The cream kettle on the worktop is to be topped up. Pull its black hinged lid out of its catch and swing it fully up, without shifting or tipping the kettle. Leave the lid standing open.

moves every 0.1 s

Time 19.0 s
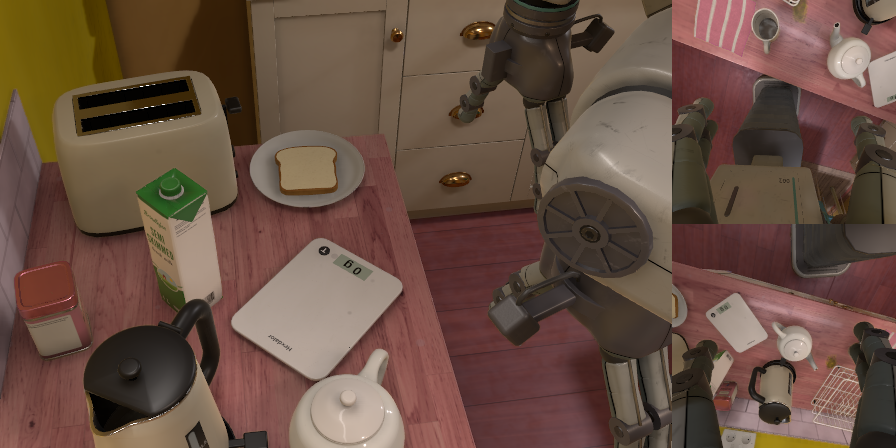C546 R545626397500600500543500410126t500425646i512574647m488574647e589582479 L542613323500600500456500590126t500575645i512426647m488426647e610573260

R502499499 L502499499
R497500498500501500500t500506500i500494500m500494500
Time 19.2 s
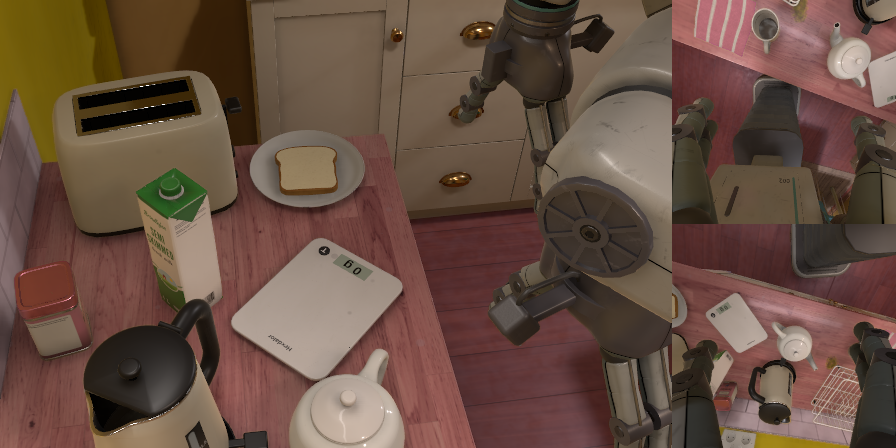C546 R545626397500600500543500410126t500425646i512574647m488574647e589582479 L542613323500600500456500590126t500575645i512426647m488426647e610573260

R488501496500502500500t500512500i500489500m500489500
R476503493499505500500i500489500m500489500
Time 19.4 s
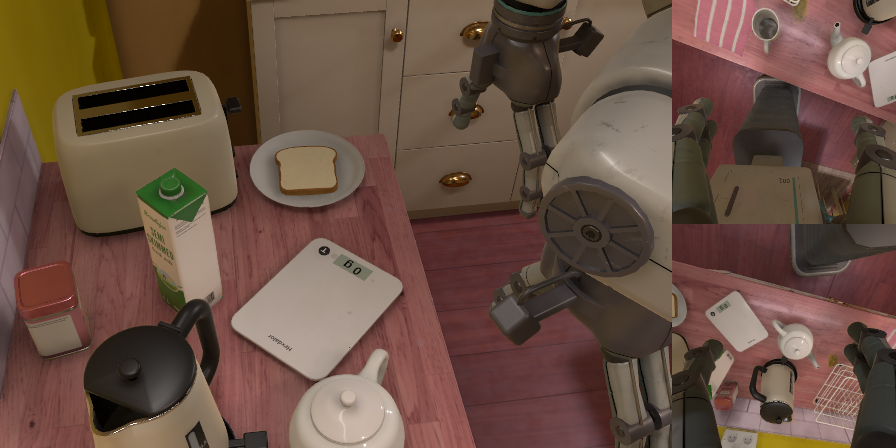C546 R543626397500600500542500409120t500431646i512568647m488568647e588581478 L542613323500600500456500590126t500575645i512426647m488426647e610573260

R465505490499507500500t500505500i500501500m500501500
R458507488499508501500t500508502i500494501m500494501
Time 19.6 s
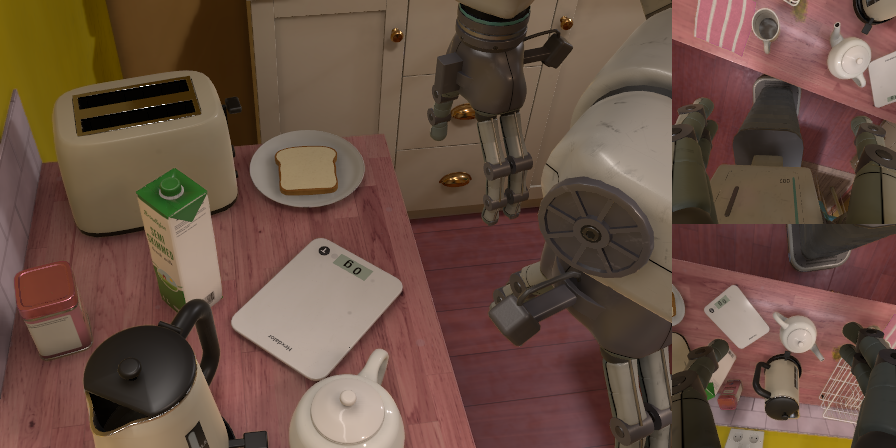C546 R533628394501600499536499407112t500436646i512565647m488565647e585577474 L542613323500600500456500590126t500575645i512426647m488426647e610573260

R454509487499509501500t500497500i500498500m500498500
R453510487498510501500t500500499i500497499m500497499
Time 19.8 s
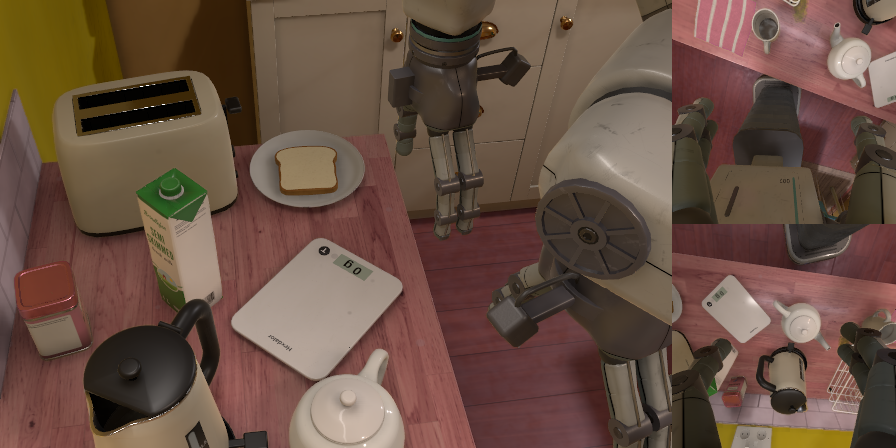C546 R523630391501600498529498404106t500438647i512561648m488561648e580574469 L541613322500600500456500590126t500575645i512426647m488426647e610573260

R453510487498510501500t500500499i500498499m500498499
R454511487498510501500t500513501i500492501m500492501e469495476
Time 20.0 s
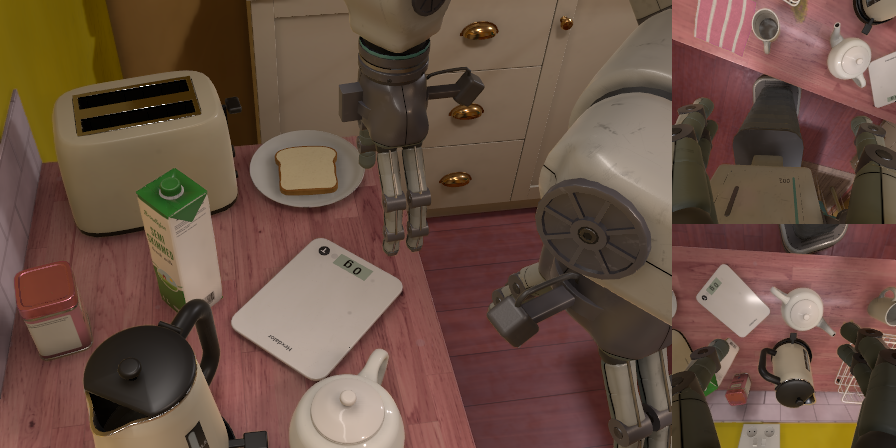C546 R512633388500600497522497403106t500438646i512561647m488561647e575571463 L541613322500600500456500590126t500575645i512426647m488426647e610573260

R455512487498511501500t500501500i500499500m500499500e464505480
R453513487498511501500t500506501i500494501m500494501e464507478
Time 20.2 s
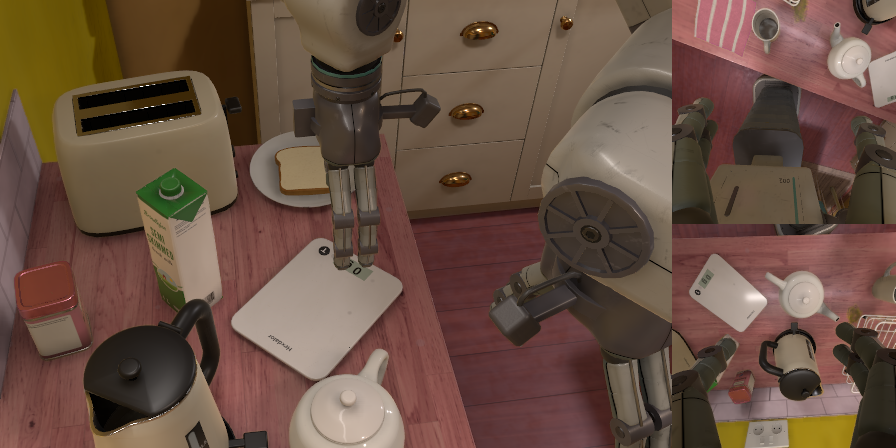C546 R504635386500600496516496401096t500444647i512557648m488557648e567571458 L542613322500600500456500590126t500575645i512426647m488426647e610572260

R454514487498511501500t500495499i500503499m500503499e465509478
R454515487498512501500t500497499e465511477
